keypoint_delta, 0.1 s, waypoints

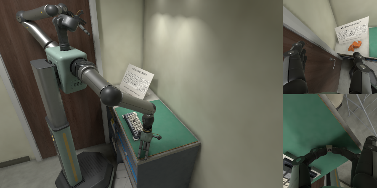R 48 851 789, -2 100 -6, -29 -6 -96, 9, tips 0 -15 129, 23 97 134, 0 11 131, -23 97 134. L -467 196 1482, 45 64 62, 47 42 -78, 126, tips 0 76 145, 23 -74 147, 0 -74 147, -23 -74 147. Base. Camera 871, 1 48 88, 100 -2 0

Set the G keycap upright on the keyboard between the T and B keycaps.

R502501499496499494501500511t500503499i500500500m500497498r500500500 L500500501501499498500501498 B500500500
